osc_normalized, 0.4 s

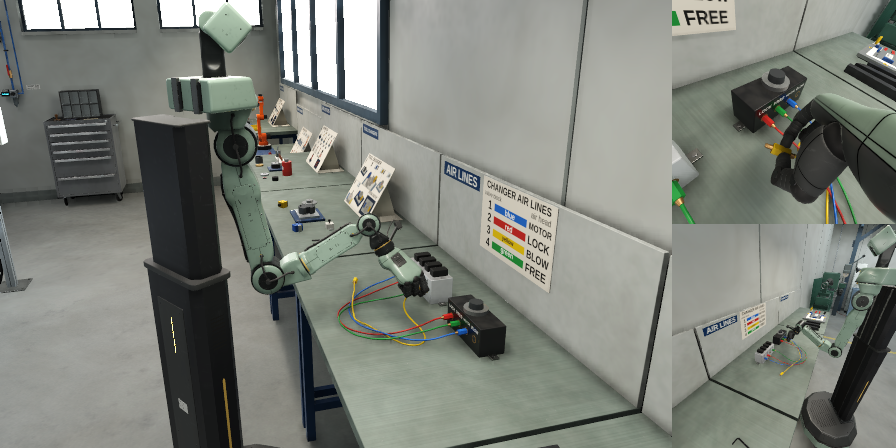R 450 -351 102, 34 1 -94, -19 -98 -9, 1, tips 22 41 128, 26 68 132, 8 54 75, -13 52 67. Base. Camera -817 -1240 848, 68 66 -32, 69 -73 -3

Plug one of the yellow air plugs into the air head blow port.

[-0.209, -0.543, -0.066, 0.035, 0.022, -0.237, 1.00, 0.006, 0.000, 0.000, 0.000, 0.000, 0.000, 0.000, 0.000, 0.000, 0.000, 0.000, 0.000, 0.000, 0.000, 0.000]
